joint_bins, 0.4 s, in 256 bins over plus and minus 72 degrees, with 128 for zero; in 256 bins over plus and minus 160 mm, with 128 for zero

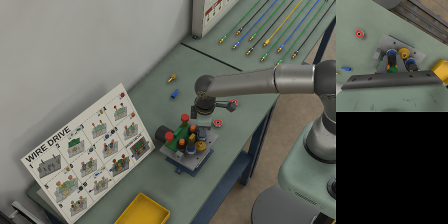R joints -80 30 -59 110 30 57 157, 422 263 144, 0 0 -100, -51 86 0, 23. Torso joints 484. Base. Camera 43 991 1249, 37 -51 -78, -82 -58 -1

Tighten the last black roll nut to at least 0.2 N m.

129 127 129 128 127 128 125 88 128 128 128 128
